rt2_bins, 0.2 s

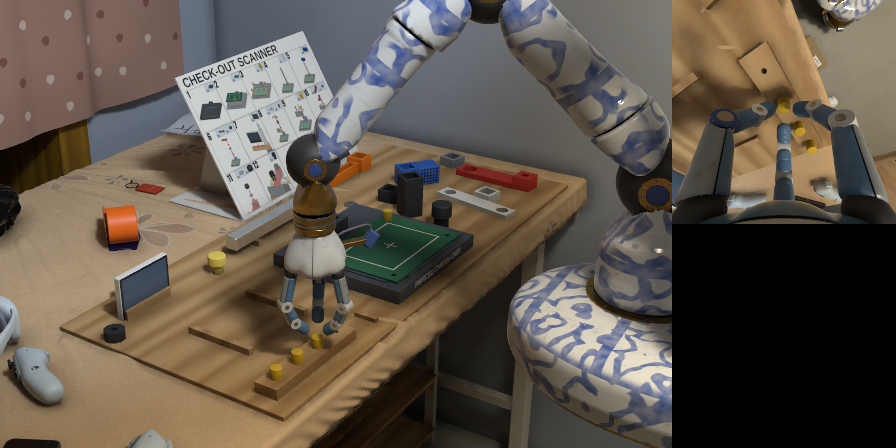R 477 188 70, 0 0 -100, -47 88 0, 24, tips 0 -20 146, 17 10 146, -17 10 147. Base. Camera -241 1282 829, 48 -77 -42, -85 -53 -1

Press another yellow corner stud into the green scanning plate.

0 128 127 116 128 128 128 215 128 129 128 127 128 128 129 128 128 128 128 128
